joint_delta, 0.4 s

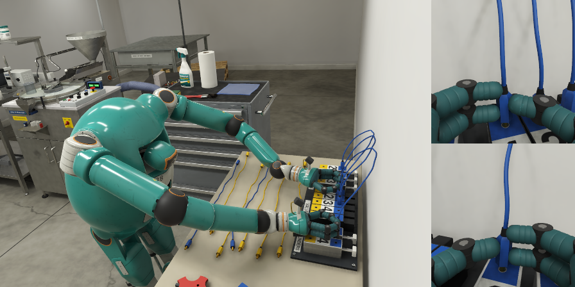R joints 84 29 -97 63 147 48 37, 749 -38 77, 97 25 -1, 25 -96 12, 5, tips 0 -11 129, 12 11 132, -12 12 131. L joints 63 43 -65 72 132 33 25, 744 168 78, 98 -22 -1, -22 -97 -9, 5, tips 0 13 130, 12 -9 132, -12 -10 131. Torso joints 468. Base. Camera 762 -878 737, -37 82 -43, 92 37 -10

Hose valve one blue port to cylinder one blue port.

R497498500494494498505495t500521483i500481487m500480487 L499498501497495499503495t500477483i500520486m500520487 T499 B500500500
